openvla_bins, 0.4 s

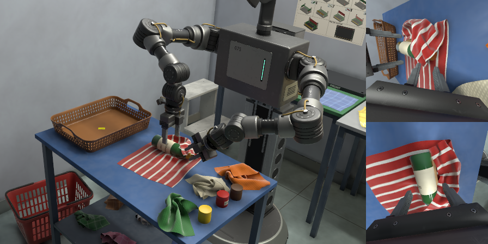R -50 64 1738, -7 88 47, 58 -34 74, 76. L 29 127 1660, -57 37 74, 40 91 -14, 32. Base. Camera 947, 7 -88 -47

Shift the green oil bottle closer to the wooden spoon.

129 129 128 128 128 128 176 125 129 129 136 123 117 73 128 128 128
